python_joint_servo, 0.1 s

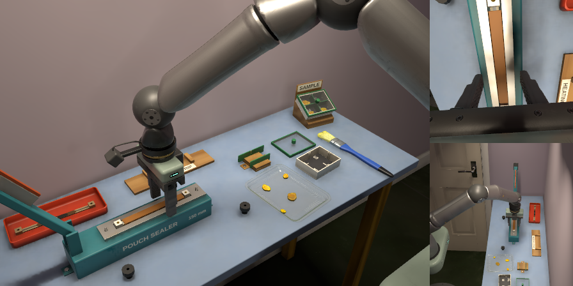R joints -13 55 30 84 -31 51 -37, 546 318 70, -2 0 -100, 100 -1 -2, 56. Torso joints 472. Camera -42 614 685, 66 -48 -58, -58 -81 1
arm.servo_j([-0.222, 0.957, 0.527, 1.467, -0.547, 0.883, -0.637])
arm.gripper.move(0.056)
torso.move(0.472)

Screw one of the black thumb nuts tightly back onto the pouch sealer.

arm.servo_j([-0.188, 0.902, 0.552, 1.507, -0.537, 0.905, -0.682])
